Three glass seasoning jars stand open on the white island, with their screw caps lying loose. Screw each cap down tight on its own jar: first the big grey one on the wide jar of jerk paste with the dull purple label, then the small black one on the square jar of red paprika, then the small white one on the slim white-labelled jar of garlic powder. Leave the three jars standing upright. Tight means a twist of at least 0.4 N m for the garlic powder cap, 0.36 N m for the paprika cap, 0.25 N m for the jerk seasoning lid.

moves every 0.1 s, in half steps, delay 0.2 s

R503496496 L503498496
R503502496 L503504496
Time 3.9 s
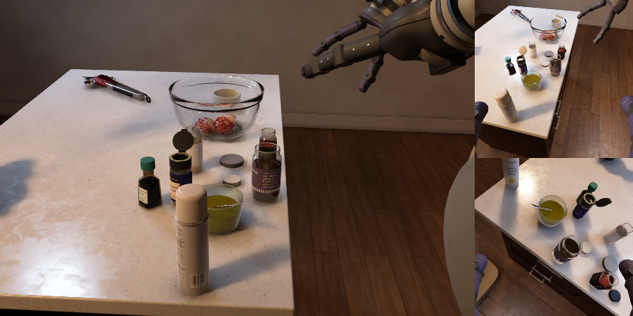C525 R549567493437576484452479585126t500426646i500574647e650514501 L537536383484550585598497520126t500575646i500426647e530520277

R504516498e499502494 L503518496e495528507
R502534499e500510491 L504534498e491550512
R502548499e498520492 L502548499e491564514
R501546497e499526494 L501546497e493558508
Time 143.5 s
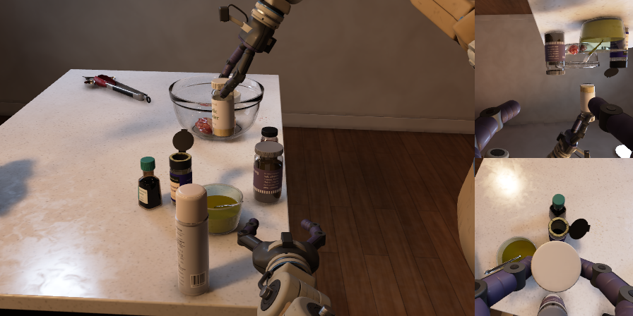C525 R492580501449586493488501599032t500477645i500525646e583524512 L518614426501515599400500501067t500542646i500458647e548604309

R453498598503538501500
R452506596503536501500
R458528586503532501500
R463552575504528503500
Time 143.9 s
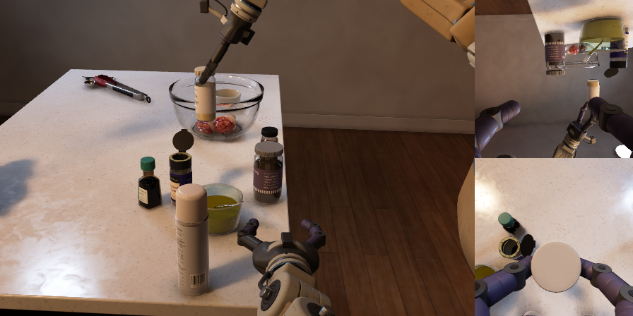C525 R482580522449586506514502599032t500477645i500525646e573522507 L518614426501515599400500501067t500542646i500458647e548604309

R476580552504522503500
R488596525503512501500
R498602508 L504496498
R503600501
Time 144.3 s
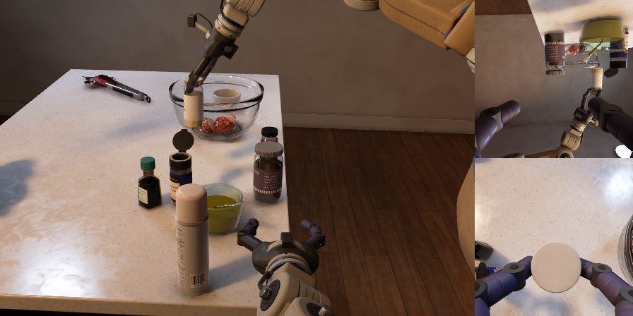C525 R475593535451586515530501595032t500477645i500525646e562528502 L518614426501515599400500501067t500542646i500458647e548604309

R503582496
R503564496
R504540495
R504524495501500502500
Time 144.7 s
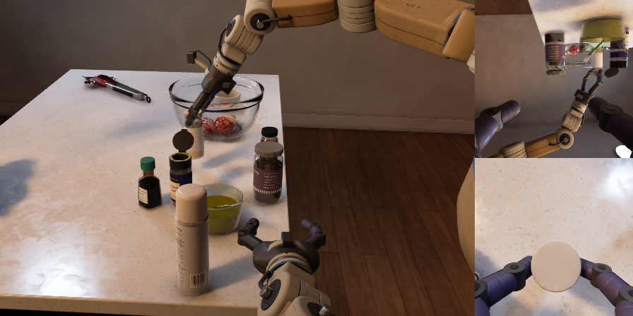C525 R475611536451586515531501595032t500477645i500525646e560538503 L518614426501515599400500501067t500542646i500458646e548604309

R504508495
R504500495501500502500
hold
R503494496
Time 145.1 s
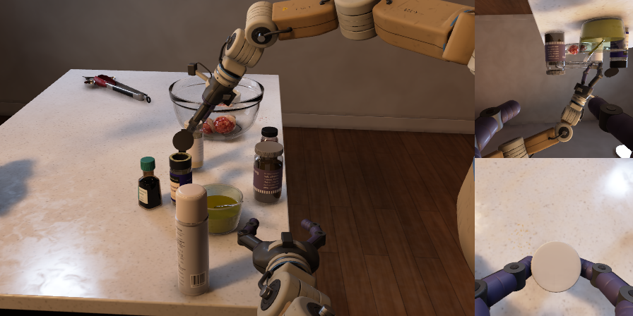C525 R475618536451585516531500595032t500477645i500525646e560542504 L518614426501515599400500501067t500542646i500458647e548604309

hold
R504500498
R504506498
R504508495
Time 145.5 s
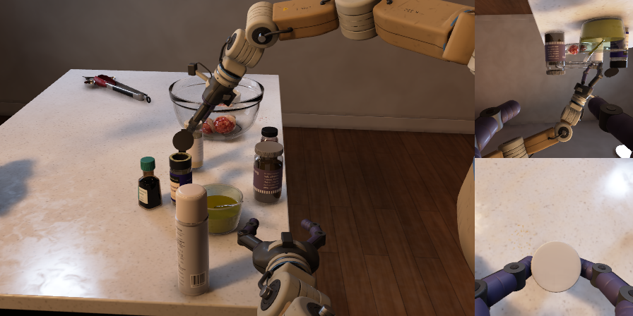C525 R475618536450585516531500595032t500477645i500525646e560542504 L518614426501515599400500501067t500542646i500458647e548604309

R504508495
R504506495
R503506496
R503506496
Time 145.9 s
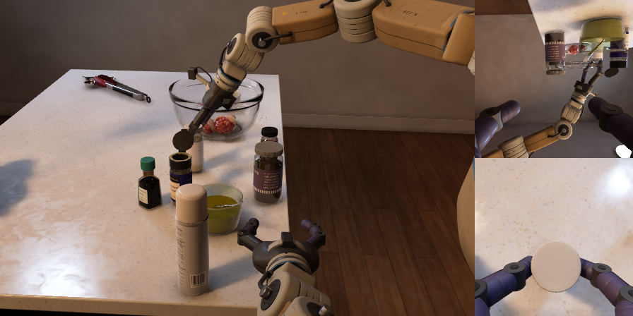C525 R475620536450585516531500595032t500477645i500525646e560543504 L518614426501515599400500501067t500542646i500458646e548604309

R505494497
hold
hold
hold
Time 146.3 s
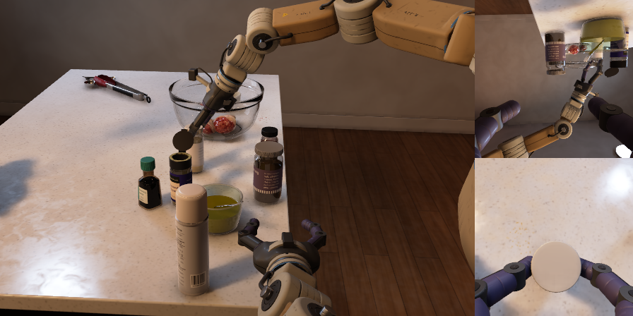C525 R475620536450585516531500595032t500477645i500525646e560543504 L518614426501515599400500501067t500542646i500458647e548604309

hold
hold
R503496496t500516494i500474490
Rt500500499i500499500
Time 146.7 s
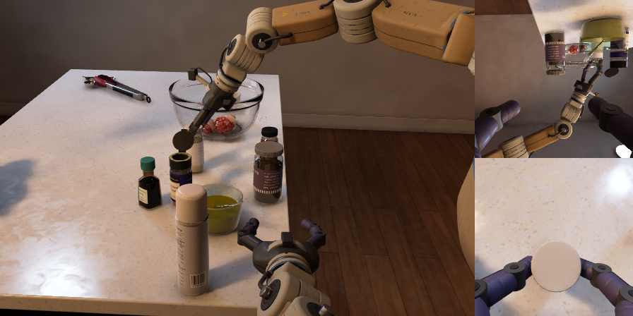C525 R475620536450585516531500595032t500477645i500525646e560543504 L518614426501515599400500501067t500542646i500458646e548604309

Rt500498500i500502500
Rt500497500i500504500
Rt500490501i500510500
Rt500479501i500520500
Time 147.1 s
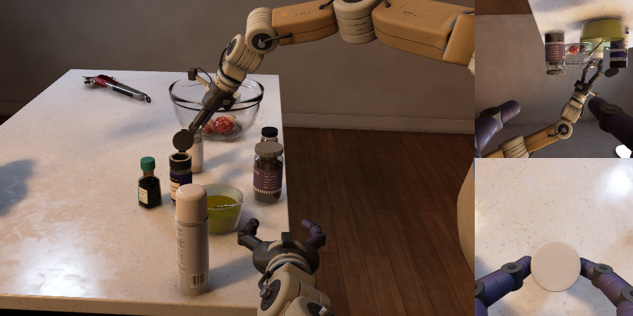C525 R475620536450585516531500595037t500474645i500527646e560543504 L518614426501515599400500501067t500542646i500458647e548604309

Rt500482501i500515501
Rt500490500i500509500
Rt500498500
hold
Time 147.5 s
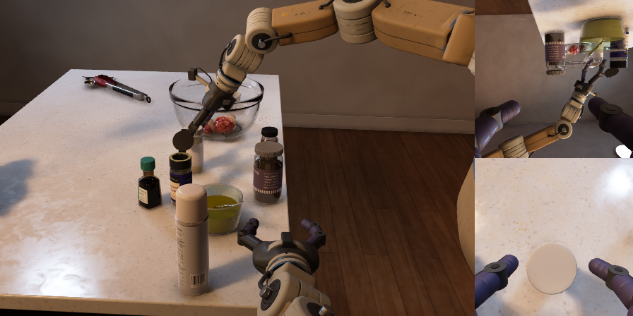C525 R475620536450585516531500595072t500455646i500544647e560543504 L518614426501515599400500501067t500542646i500458647e548604309

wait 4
R507486496
R512470493
R522446486
R528422476
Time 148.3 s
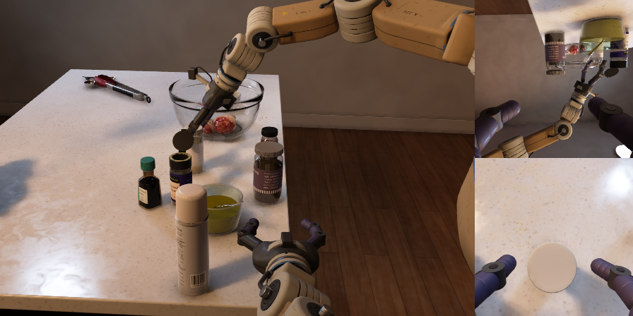C525 R475619536450585516531500595074t500455646i500545646e560543504 L518614426501515599400500501067t500542646i500458647e548604309

R528408464
R526404452
R519420451
R511446462
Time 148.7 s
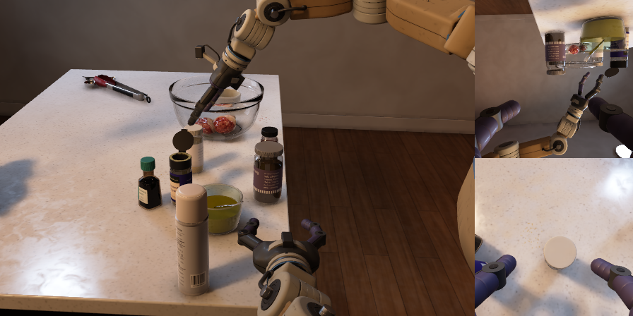C525 R480604531450585516531500595074t500455646i500545646e568535508 L518614426501515599400500501067t500542646i500458647e548604309

R506466474
hold
hold
hold
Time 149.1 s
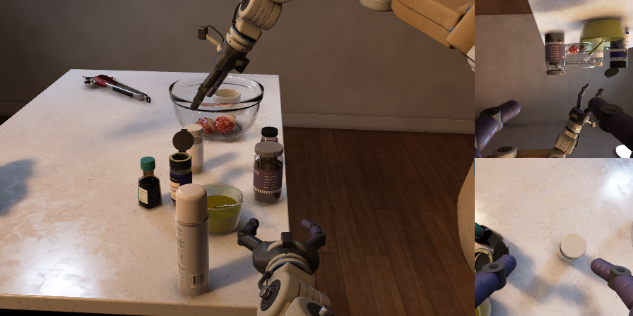C525 R482594525450585516531500595074t500455646i500545646e571529508 L518614426501515599400500501067t500542646i500458647e548604309

hold
hold
hold
hold
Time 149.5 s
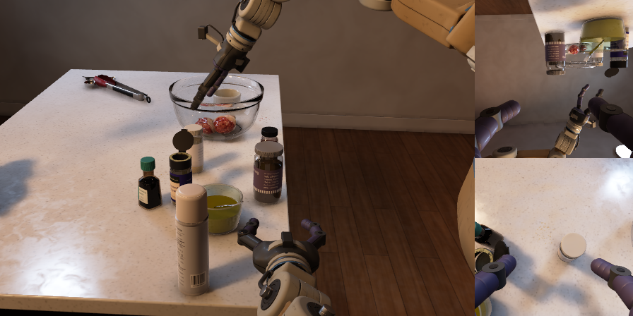C525 R482594525450585516531500595074t500455646i500545646e571529508 L518614426501515599400500501067t500542646i500458646e548604309

hold
hold
hold
hold
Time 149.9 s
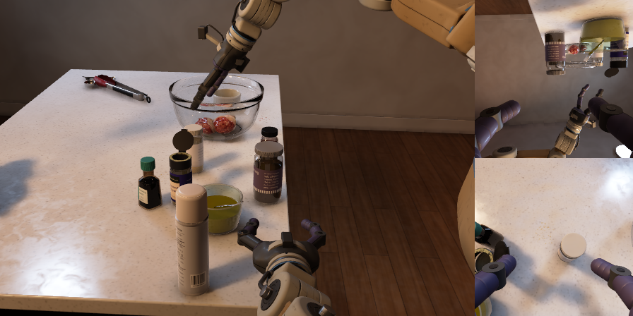C525 R482594525450585516531500595074t500455646i500545646e571529508 L518614426501515599400500501067t500542646i500458647e548604309

done
